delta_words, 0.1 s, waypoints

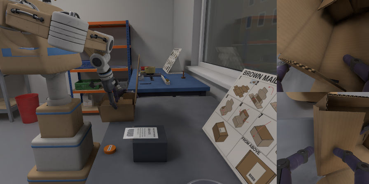R -118 263 779, 17 93 32, -1 -32 95, 36, tips 0 -25 146, 0 27 146. L -68 329 982, 53 34 -78, -80 49 -33, 90, tips 0 46 143, 0 -60 146. Base. Camera 364, -1 26 97, 100 3 0

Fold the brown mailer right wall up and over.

R down 7 near 16 tipaway 1 tipleft 1 close 2i500498500 L left 1 down 4 away 2 tipaway 1 tipleft 1 open 2t500503500i500501501 B500500500
